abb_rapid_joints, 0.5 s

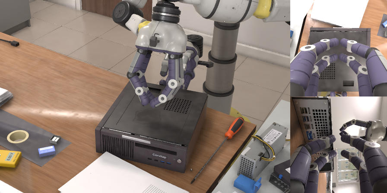R joints 37 6 -76 94 -54 -58 85, 778 190 117, 94 32 9, -9 -2 100, 15, tips 29 -21 234, 29 20 234, -29 20 234, -29 -20 234. L joints 80 21 -68 67 -127 91 -31, 997 267 175, 38 13 -92, 32 -95 0, 3, tips 29 17 232, 29 -12 234, -29 -14 233, -29 13 233. Torso joints 591. Camera 1924 924 930, -67 -50 -55, -61 79 2
T_ROB_R: MoveAbsJ [37.3,6.0,-75.8,93.8,-54.4,-58.3,84.7], vmax, fine, tool0;
T_ROB_R: g_MoveTo 15.0;
T_ROB_R: Set_thumb [29.4,-20.9,234.5];
T_ROB_R: Set_index [29.5,19.7,234.2];
T_ROB_R: Set_middle [-29.5,19.8,234.4];
T_ROB_R: Set_ring [-29.5,-19.8,234.2];
T_ROB_L: MoveAbsJ [80.3,21.0,-68.2,66.9,-126.6,90.9,-31.5], vmax, fine, tool0;
T_ROB_L: g_MoveTo 2.7;
T_ROB_L: Set_thumb [29.2,16.7,232.2];
T_ROB_L: Set_index [29.5,-11.6,233.6];
T_ROB_L: Set_middle [-29.5,-14.2,232.9];
T_ROB_L: Set_ring [-29.5,13.1,232.8];
Set_torso [590.8];

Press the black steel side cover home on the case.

T_ROB_R: MoveAbsJ [37.2,6.0,-75.8,93.9,-54.6,-58.3,84.9], vmax, fine, tool0;
T_ROB_R: g_MoveTo 9.6;
T_ROB_R: Set_thumb [29.4,-15.9,233.5];
T_ROB_R: Set_index [29.5,19.4,234.1];
T_ROB_R: Set_middle [-29.5,20.4,234.5];
T_ROB_R: Set_ring [-29.5,-19.2,234.3];
T_ROB_L: g_MoveTo 0.0;
T_ROB_L: Set_thumb [29.2,11.2,230.1];
T_ROB_L: Set_index [29.5,-4.0,229.8];
T_ROB_L: Set_middle [-29.5,-7.4,229.0];
T_ROB_L: Set_ring [-29.5,5.8,229.0];
